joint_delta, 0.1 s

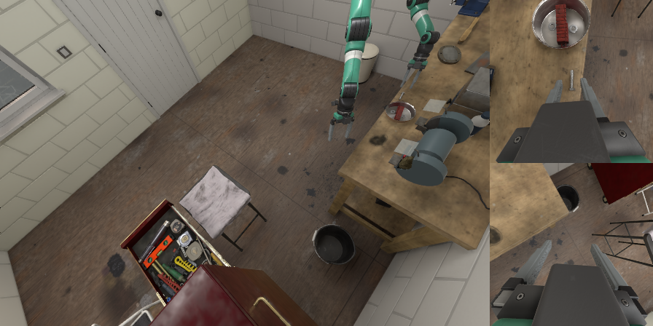R joints 27 58 4 0 -41 -27, 489 -449 169, 31 -16 -94, -3 -99 16, 80. L joints -9 -20 96 19 -52 -43, 240 98 76, 38 -32 -87, -69 -73 -3, 36. Torso joints 557. Base. Camera 1021 -875 1106, -51 -7 -86, 23 95 -21

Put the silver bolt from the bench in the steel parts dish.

L499507490501500499500 B500500500
